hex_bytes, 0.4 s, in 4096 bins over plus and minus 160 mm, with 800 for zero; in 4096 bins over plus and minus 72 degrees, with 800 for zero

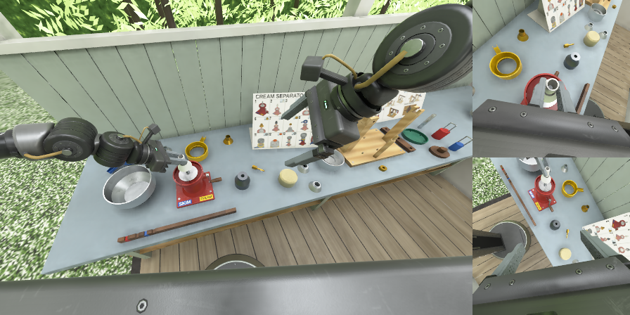R 120 246 252, -42 86 28, 6 -28 96, 110. L -202 462 359, 58 71 40, 56 0 -83, 22. Base. Camera 1450, 0 78 62, 100 0 0

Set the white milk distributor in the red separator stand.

8008008008008008000006AD808956800800800FFF800800800
